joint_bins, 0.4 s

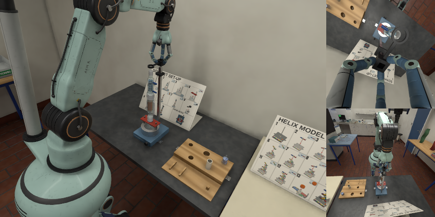R joints -6 14 78 0 80 -87, 494 51 1181, -1 1 -100, -6 100 1, 30, tips 0 -20 145, 21 12 146, -21 13 146. Torso joints 277. Base. Camera -209 -571 1551, 63 52 -58, 67 -74 5

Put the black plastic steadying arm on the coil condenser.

129 129 139 130 116 126 27 128 128 128 128 128 128 128 128 128 128 128 128 128
